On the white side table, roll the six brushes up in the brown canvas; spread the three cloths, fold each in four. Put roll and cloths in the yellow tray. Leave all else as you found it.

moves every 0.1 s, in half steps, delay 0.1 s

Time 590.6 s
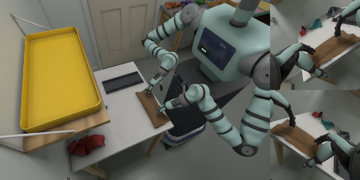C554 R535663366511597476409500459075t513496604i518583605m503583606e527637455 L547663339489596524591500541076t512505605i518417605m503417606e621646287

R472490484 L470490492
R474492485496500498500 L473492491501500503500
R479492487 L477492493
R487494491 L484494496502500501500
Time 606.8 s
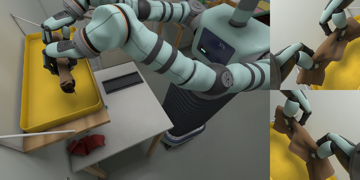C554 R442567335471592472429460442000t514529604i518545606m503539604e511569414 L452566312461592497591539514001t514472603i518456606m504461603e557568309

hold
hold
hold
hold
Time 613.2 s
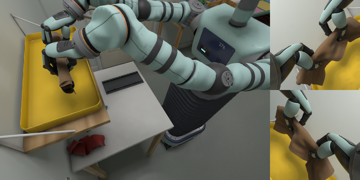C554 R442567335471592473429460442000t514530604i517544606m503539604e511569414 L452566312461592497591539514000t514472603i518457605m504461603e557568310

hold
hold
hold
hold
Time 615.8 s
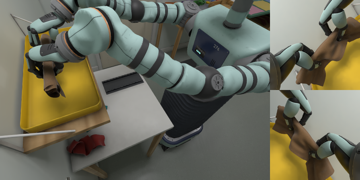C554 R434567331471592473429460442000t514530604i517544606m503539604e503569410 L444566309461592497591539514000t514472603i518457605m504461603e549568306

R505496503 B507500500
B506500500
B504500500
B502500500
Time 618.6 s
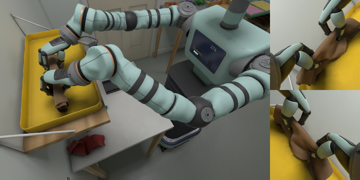C554 R433583329466589471431455443000t514530604i518544606m503540604e496583417 L444584307456590495589545513000t515472603i518457605m504461603e549586294

R516504508502498496500 L517502506502500496500
R516504508502498496500 L517502506503500495500
R516504508503500495500 L517502506503502495500
R516506508503500495500 L517504506503502495500
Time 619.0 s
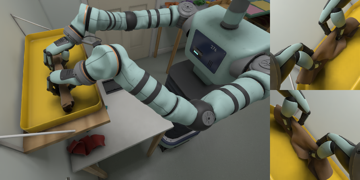C554 R436585331469591471430458442000t514531603i518544606m503541605e495584418 L447585308458591496590542514000t515472603i518457605m504460604e550588292

R516506508504500493500t499507498i500492497m501497498 L515504505503500495500
R517506506504500493500t499507498 L514500507504500493500
R515504505504500493500t500508498i499490496m500497498 L516498508504502493500
R517504506503498490500m500496498 L518498509504502493500
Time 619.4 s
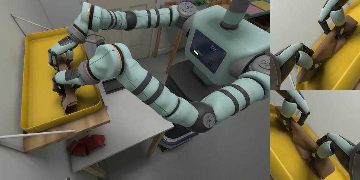C554 R439585332472592474428462442000t514532603i519546606m504542605e495584420 L450586309462593498591538515000t514471603i518458605m504460604e550589291

R517504506504498493500 L517498506504500493500
R517504506504500493500 L515498505502500492500
R515504505504500493500 L514498507502500492500
R513504506504498493500t500506498 L514498507504500493500
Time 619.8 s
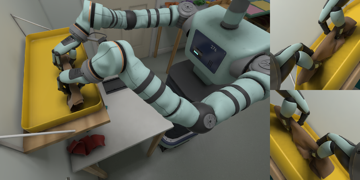C554 R443586334478594476426467441000t514534603i518547606m503542605e495584420 L453587311467595500593532515001t515472604i518457605m504460604e550589291

R514506507504498491500 L513500506504502491500
R513504504504500491500 L513500504504502493500
R512504504504500493500 L512498504503500495500
R512504504503500495500 L510498503503500495500
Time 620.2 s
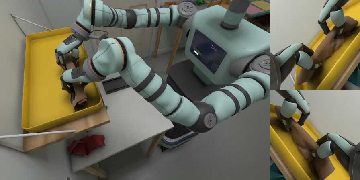C554 R445586335483596478425473440000t514534602i518547606m504542605e495583420 L456587312473596503595527516001t515472604i518457605m504460603e550588291

R509504504 L507498504503500495500
R505504503501500498500
hold
hold
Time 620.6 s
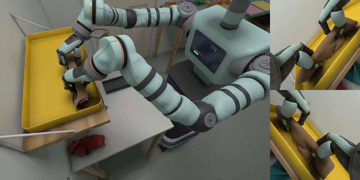C554 R446586336486597479424476440000t514534602i518546606m504541605e495583421 L457587313476597504596523516001t515472604i518457605m504460603e550588291

hold
hold
hold
hold
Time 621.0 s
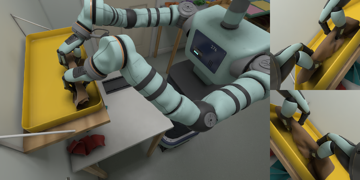C554 R447587336486597480424476440000t514533603i518546606m504540604e495583421 L457587313476597504596523516001t515472604i518457605m504460603e550588292

hold
hold
hold
hold
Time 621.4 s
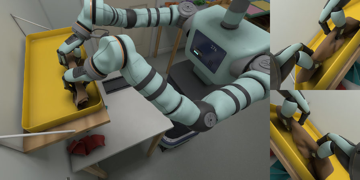C554 R447587336486597480424476440000t514533603i518546606m504540604e495583421 L457587313476597504596523516000t515472604i518457605m504460603e550588292

hold
hold
hold
hold
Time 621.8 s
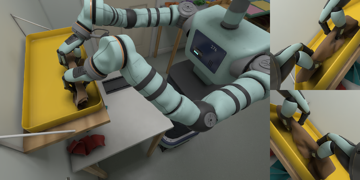C554 R447587336486597480424476440000t514533603i518546606m504540604e495583421 L457587313476597504596523516000t515472604i518457605m504460603e550588292

hold
hold
hold
hold
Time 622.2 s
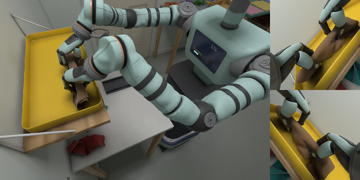C554 R447587336486597480424476440000t514533603i518546606m504540604e495583421 L457587313476597504596523516000t515472604i518457605m504460603e550588292

hold
hold
hold
hold
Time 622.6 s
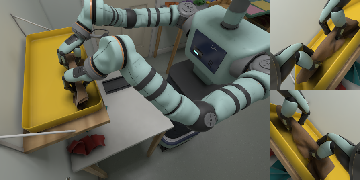C554 R447587336486597480424476440000t514533603i518546606m504540604e495583421 L457587313476597504596523516000t515472604i518458605m504460603e550588292

hold
hold
hold
hold
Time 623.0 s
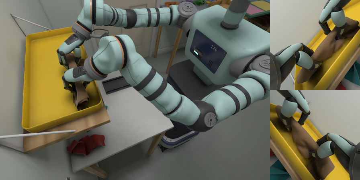C554 R447587336486597480424476440000t515533603i518546606m504540604e495583421 L457587313476597504596523516000t514472604i518458605m504460603e550588292

hold
hold
hold
hold
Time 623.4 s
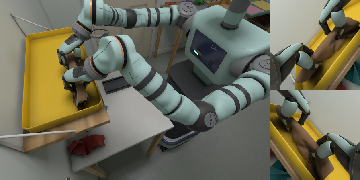C554 R447587336486597480424476440000t515533603i518546606m504540604e495583421 L457587313476597504596523516000t514472604i518458605m504460603e550588292

hold
hold
hold
hold
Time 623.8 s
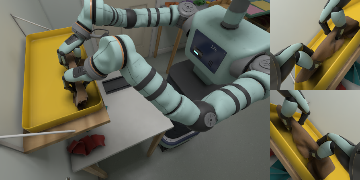C554 R447587336486597480424476440000t515533603i518546606m504540604e495583421 L457587313476597504596523516000t514472604i518458605m504460603e550588292

hold
hold
hold
hold
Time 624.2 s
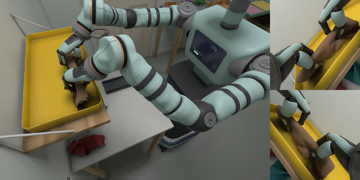C554 R447587336486597480424476440000t515533603i518546606m504540604e495583421 L457587313476597504596523516000t514472604i518458605m504460603e550588291

hold
hold
hold
hold
